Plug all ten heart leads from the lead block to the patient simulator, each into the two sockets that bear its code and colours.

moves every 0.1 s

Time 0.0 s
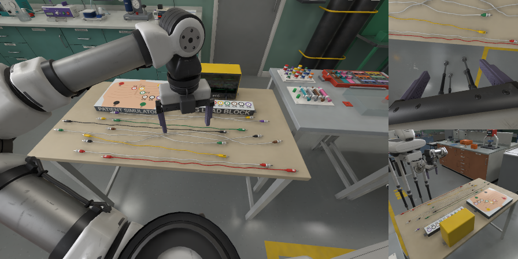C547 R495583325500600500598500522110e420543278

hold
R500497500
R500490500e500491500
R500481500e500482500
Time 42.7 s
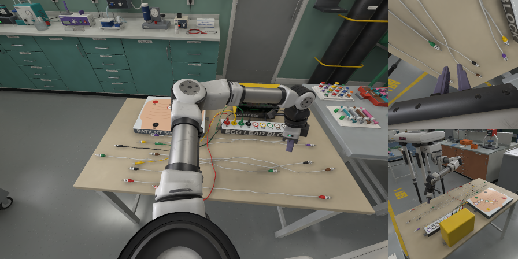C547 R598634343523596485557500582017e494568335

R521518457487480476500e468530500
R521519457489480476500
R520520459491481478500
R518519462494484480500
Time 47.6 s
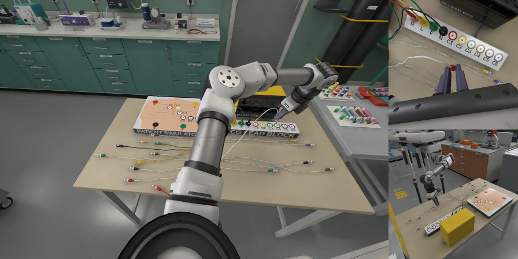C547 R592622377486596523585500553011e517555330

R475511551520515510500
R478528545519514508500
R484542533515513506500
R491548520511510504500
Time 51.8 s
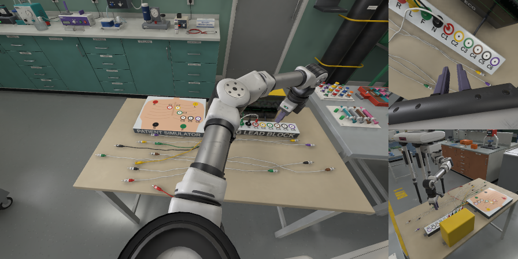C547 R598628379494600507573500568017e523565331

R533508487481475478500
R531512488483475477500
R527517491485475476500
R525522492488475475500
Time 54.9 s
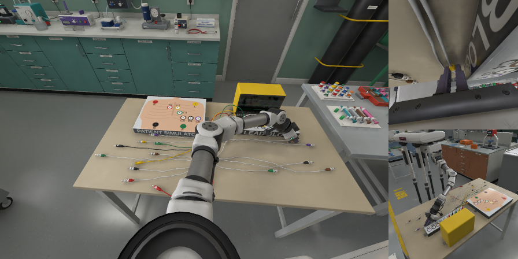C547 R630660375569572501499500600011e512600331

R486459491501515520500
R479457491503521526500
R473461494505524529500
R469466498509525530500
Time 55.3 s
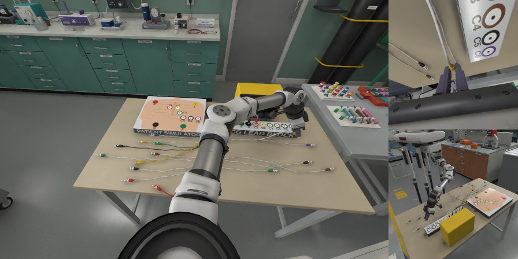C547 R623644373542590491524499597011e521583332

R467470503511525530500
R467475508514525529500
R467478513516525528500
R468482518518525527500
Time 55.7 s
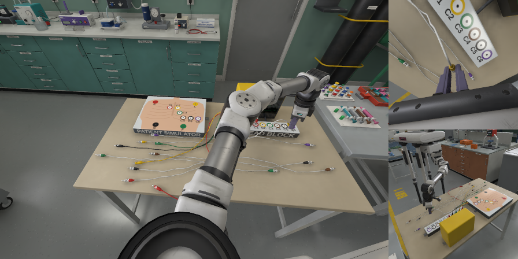C547 R610633376501600501555499583011e532570328

R470483522520525525500
R471485527523526523500
R472489530524526520500
R474503532525525517500
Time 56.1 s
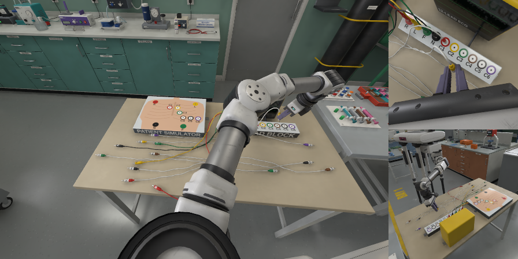C547 R598626386476591534581499558011e532561327

R477518531525523514500
R486533525520520509500
R494538517514516506500
R499534509507510503500
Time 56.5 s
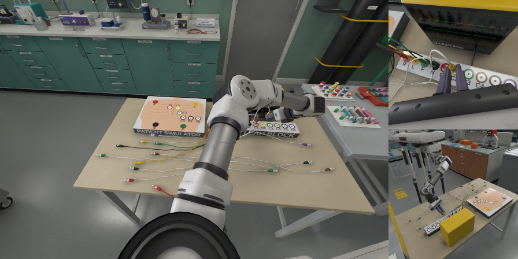C547 R592637396477573564594500533011e526561329

R499524504503504501500
R499512502
hold
hold
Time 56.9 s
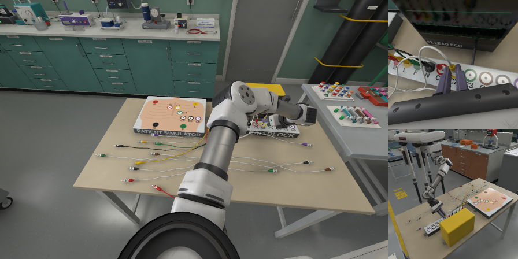C547 R591644397479571567596500530011e526565330

hold
R500502500
R500506501
R501511501
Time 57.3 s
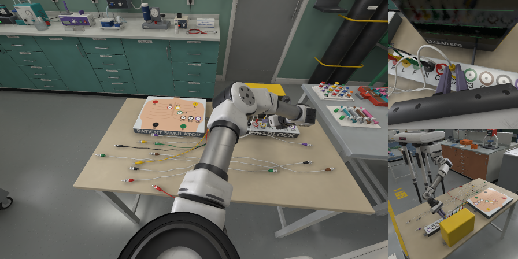C547 R591645397479571567595500530011e527565330

R501514500
R500518499
R500521500
R500520500
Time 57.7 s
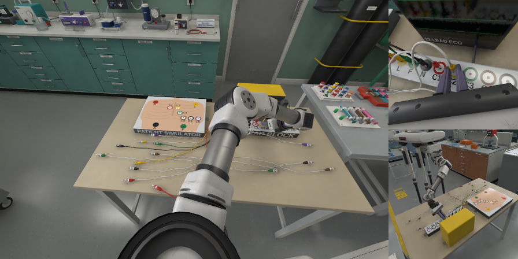C547 R592649398479570568595500530011e528568330

hold
R500507500
R500500500
R500498500
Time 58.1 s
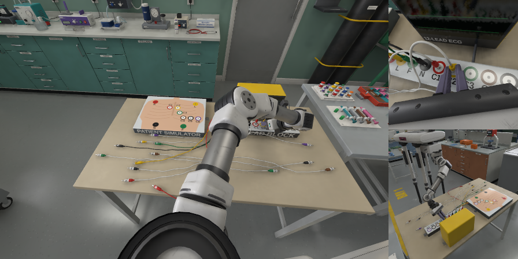C547 R592649397479571567595501530011e528568329

hold
hold
R500498500500500499510
R500498500500500499506
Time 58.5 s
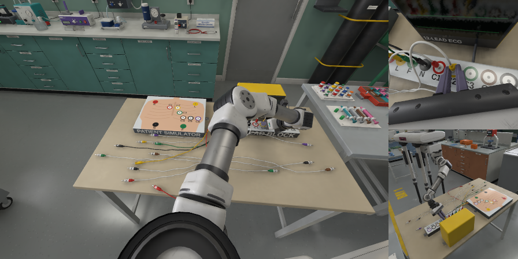C547 R591649397479571567596500530011e527568330

hold
hold
hold
hold
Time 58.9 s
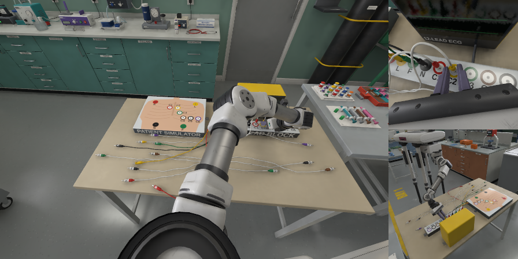C547 R592649397480571567596500530017e527568330

R501497497
R503490490
R506479480498498499500
R509469470493495498500e501475495
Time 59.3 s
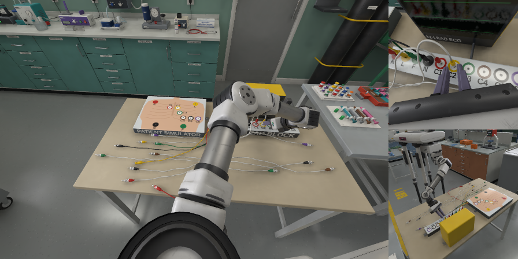C547 R593645393479572566595499530017e527565329

R509464463486490495500e498477496
R506465459478485492500e493482498
R499474457474482488500
R493481458473480485500
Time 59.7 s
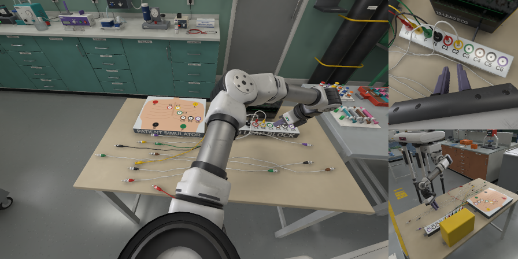C547 R595632378479588542588499548017e524557329

R488491459473480483500
R485496462474479481500
R482501464475479479500
R482502465477478478500
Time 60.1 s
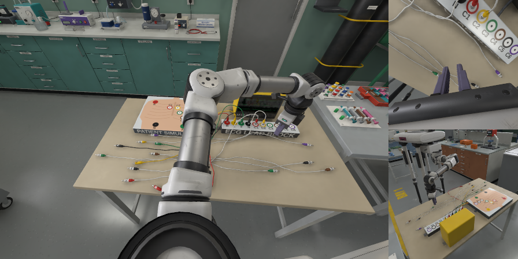C547 R589630360501600501568499573017e506558333

R481504466479478476500
R482507467481478474500
R481512469483478472500
R481517470485479471500
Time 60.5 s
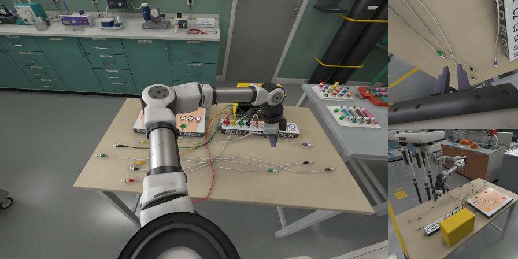C547 R582634347538591483543499590017e477569333

R482524472487479471500
R484531475489479471500
R486534479492480473500e441557462
R489534483495483477500
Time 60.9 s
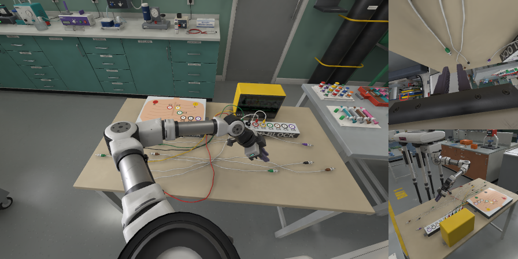C547 R576646337574567489516500599017e449591321

R492530487498487483500
R496524492499491491500
R498515496499495496500
R499507499
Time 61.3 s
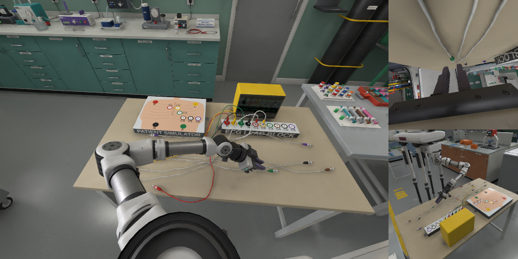C547 R574654334582557496504500600017e441603312

hold
hold
hold
R510502499500499501500
R520504498
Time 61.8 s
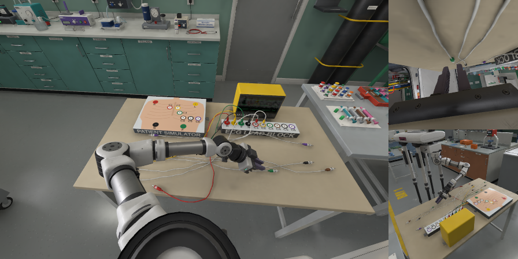C547 R574655334582557496504500600017e442603312

R530508497500499500500
R532511498500498500500
R526514498
R515515499
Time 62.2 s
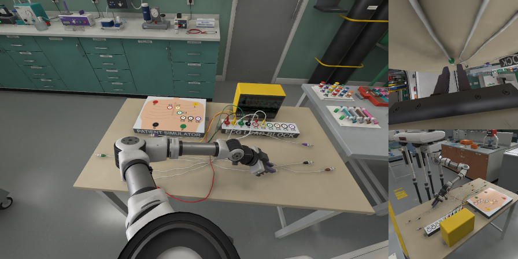C547 R587659333582557498503500600017e452605319

R506513501
R502509500500499500483
hold
hold
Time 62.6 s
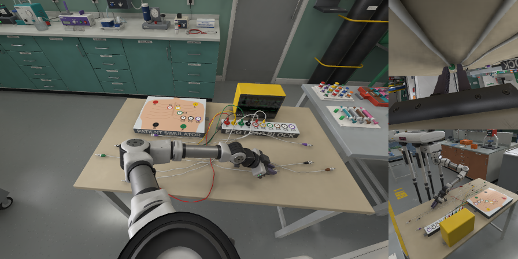C547 R589662333582557499502500600015e454608319

hold
hold
hold
R500494500500501502500
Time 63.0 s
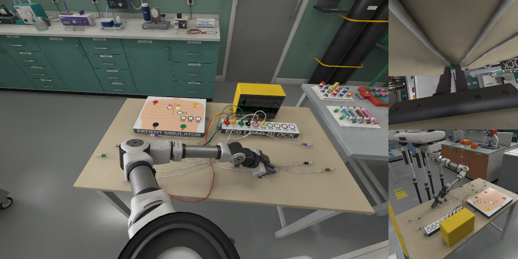C547 R589662333582557499501500600011e453608319

R500483501500502504500
R501465503500506510500
R501452504501512517500
R503446507503517522500e532436527
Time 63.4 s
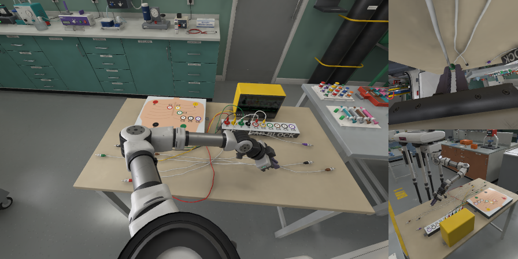C547 R589653334577564495507500600011e457594325

R504447512505520525500e543440524
R506453520507521526500
R508460528508522526500
R509469537510522525500
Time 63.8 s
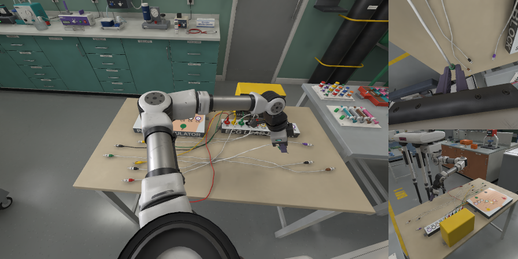C547 R590632341547587484533499594011e477571333

R510479542513523525500
R510489546516523524500
R510494548518522523500
R509498550520522522500
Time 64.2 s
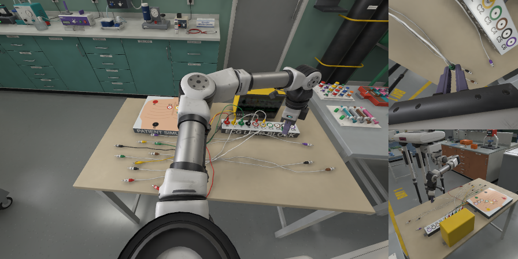C547 R595624360507600494564500577011e505560333

R509499552521522520500
R509500554523522518500
R509503555524521516500
R509516553524521513500
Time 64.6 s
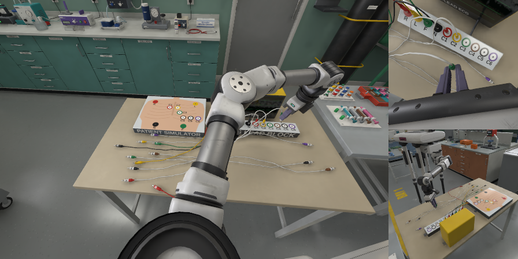C547 R599622381484596524584500554011e526558328

R508531548523520511500
R505543536519517508500
R502546522514513505500
R500539511507508502500
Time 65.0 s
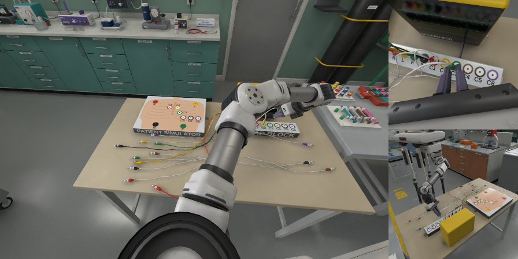C547 R601633394482585549594500534011e532565327

R499528505
R499514503
hold
hold
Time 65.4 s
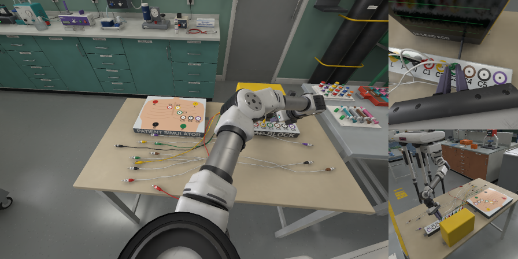C547 R601643396483583553596500530011e532569328

hold
hold
R500504501
R501509501
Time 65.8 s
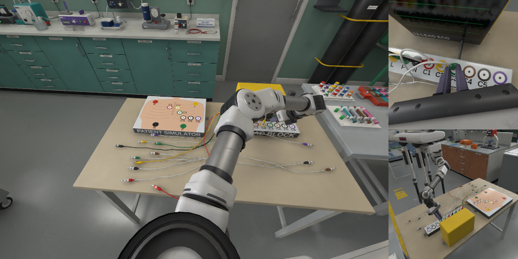C547 R601643396483583553596500530011e532570328

R501513501
R500515500
R499518500
R500524500500500500500
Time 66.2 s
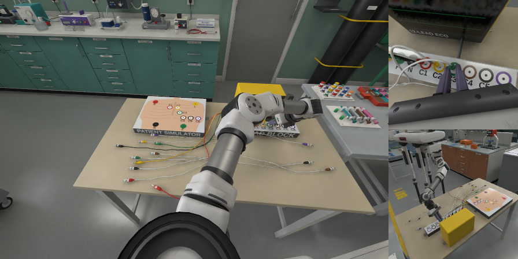C547 R601648397483583554596500530011e533573328

R500521500
hold
R499507501
R499500501
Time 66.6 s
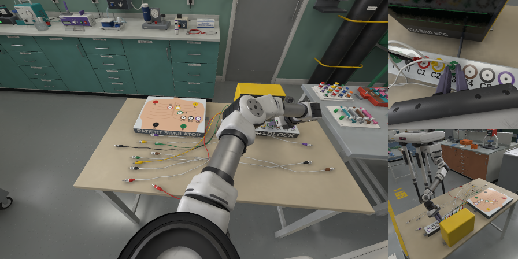C547 R602650397483582555595500530011e534574328

R499499501
hold
hold
R500498501500500500510
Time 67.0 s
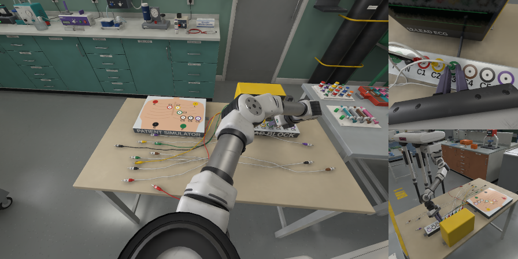C547 R601649396483583554596500530011e533573328

R500498501500500500506
hold
hold
hold
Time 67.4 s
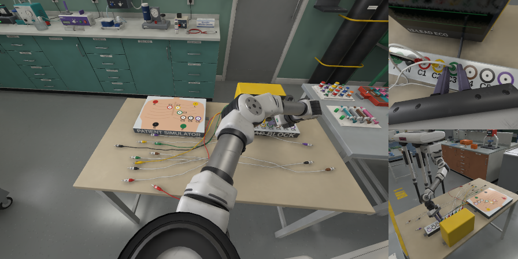C547 R601649396483583554596500530017e533573328

hold
R501496497
R502488492
R505476484498498499500
R508464475493494498500
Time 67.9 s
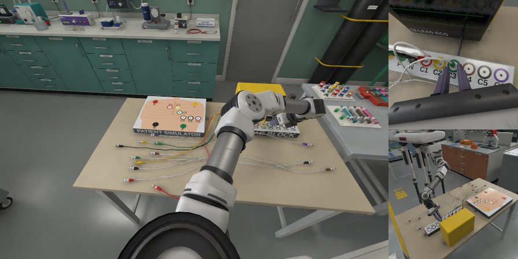C547 R602644393483583553595500530017e532569328

R513460467487488495500
R517464462481482492500
R521473460477478489500
R524483459476476487500
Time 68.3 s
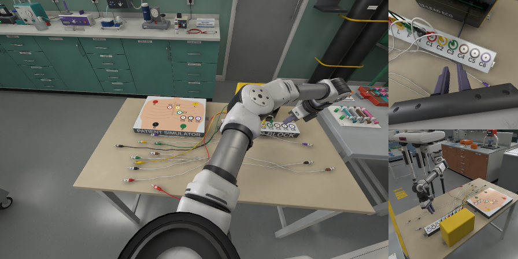C547 R609630379484594529586499551017e536565325

R525492460477475484500
R524498462479475482500
R523502466481475480500
R522507467482475478500
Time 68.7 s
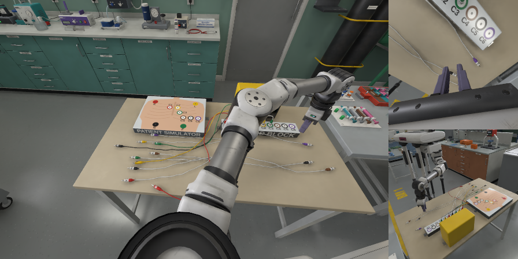C547 R619629364504600497563499577017e534568327

R522510468484474476500
R521514469487474475500
R520517470489474474500
R519521471492474473500
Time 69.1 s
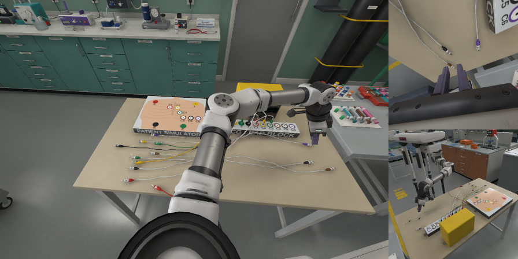C547 R627634351540591487532500595017e517577333

R518523472494475473500
R517525473497477475500
R515526475499479478500
R513526477500483481500
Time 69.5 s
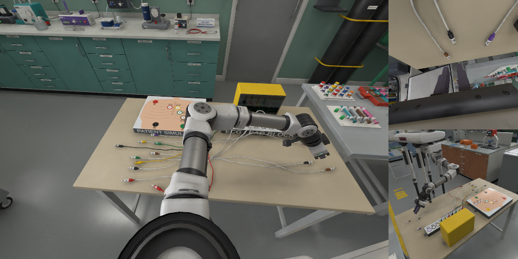C547 R634644341570571501500499600017e504585335

R511525479500486483500
R508522484500488488500
R506517490501490493500
R504511495501494497500
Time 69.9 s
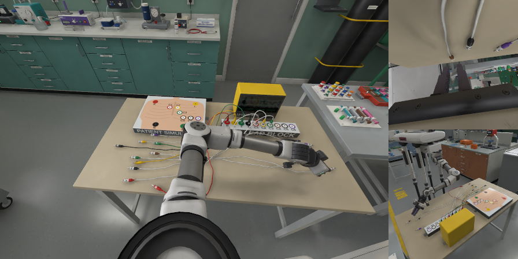C547 R638653333580558513483500599017e502604332

hold
hold
hold
R502501501
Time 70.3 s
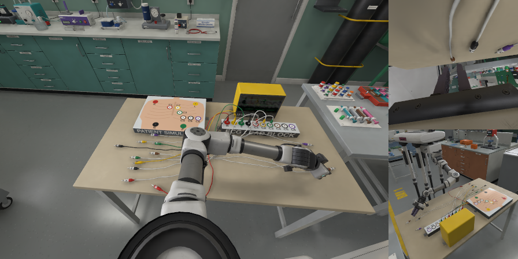C547 R638654332581557515481500598017e502607331

R510502502
R519504503
R528508504500501500500
R531512504
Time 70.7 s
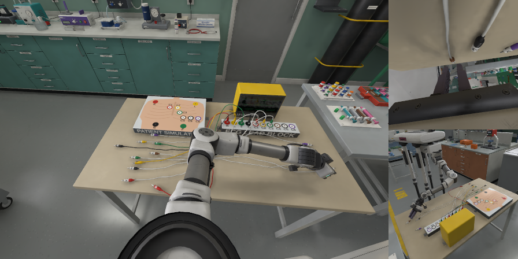C547 R647657334581557515482500598017e509607330

R525515504500501500500
R514516502
R505513502
R502508500500500500483
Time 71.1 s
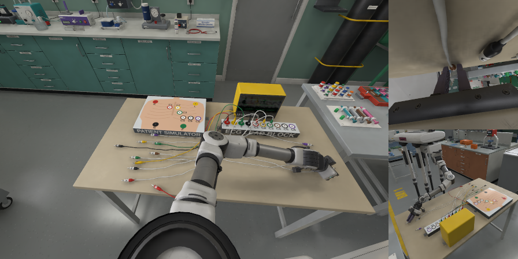C547 R652662334581557514483500599017e516609328

hold
hold
hold
R501503500
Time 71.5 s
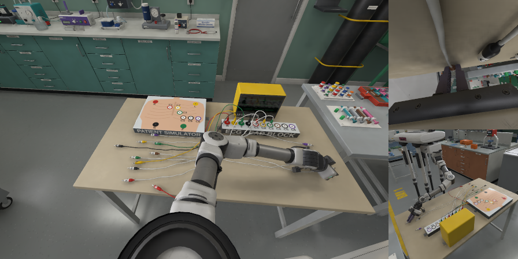C547 R652662335581557514483499599012e516610328

hold
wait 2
R499494500499500501500e500490503
R497484501499501503500e500478507
R491469502499506508500e500450514
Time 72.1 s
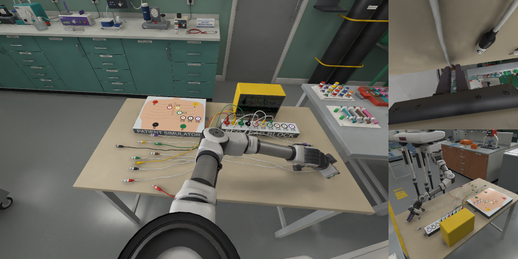C547 R651659335579560513484500599011e516606329

R483461502499511513500e499437515
R474457506499516518500e495440512
R467459508499520522500e494455506
R463464512501522524500
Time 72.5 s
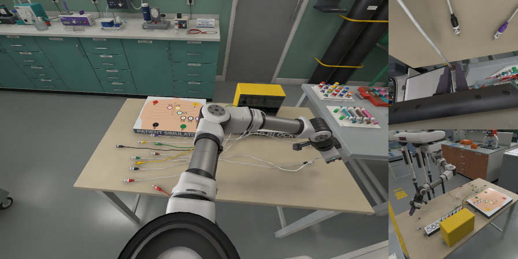C547 R641643339563578497505499600011e515586333

R462469515502524525500
R463477519505524525500
R465479522506524525500
R468481526509524525500
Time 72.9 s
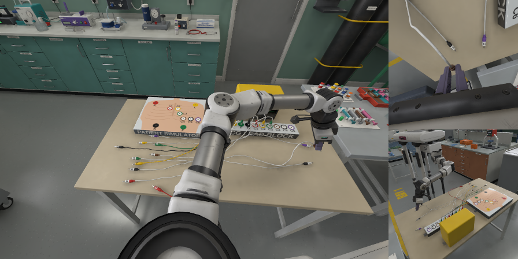C547 R626634347531594489536499593011e519575333

R471481529511524524500
R475482533513524523500
R478482537515524522500
R481484542517524521500
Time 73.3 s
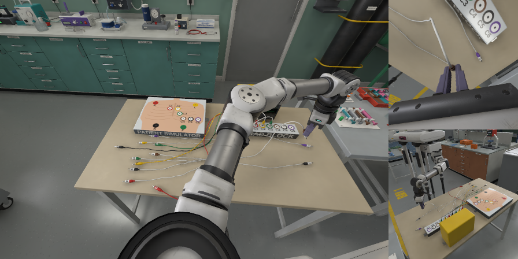C547 R617626361499600502565499576011e532566328

R483487547518524519500
R485493552519523517500
R486499555521523515500
R490514554521522513500
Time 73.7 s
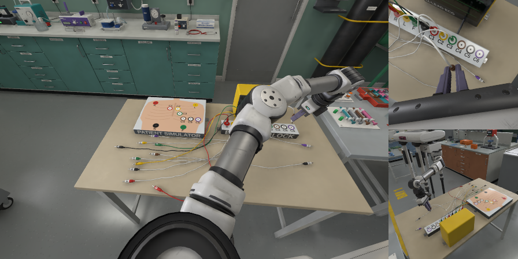C547 R611624381481593531585500552011e541563323

R494531549521521511500
R499543537517518507500
R502546525512514504500
R502538514507509502500
